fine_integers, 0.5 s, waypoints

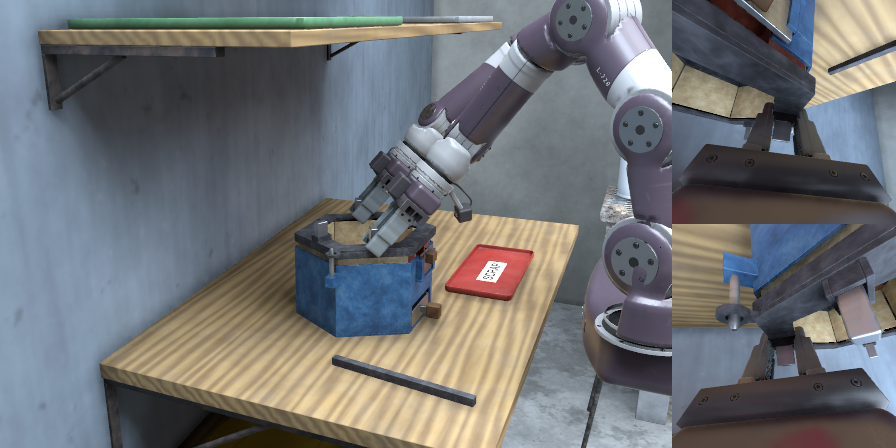R 579 -49 160, 57 35 -75, -52 86 0, 29. L 480 113 161, 57 35 -75, -52 85 0, 29. Base. Camera 76 1086 513, 42 -86 -29, -90 -44 -1
57856,-4861,15958,-6527,23415,2532,2934,48024,11344,16090,-6551,23419,2528,2934,0,0,0

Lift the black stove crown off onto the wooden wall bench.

59051,-9047,21070,-6618,23425,2476,0,50131,7630,21051,-6438,23422,2563,1890,-1,-21,1
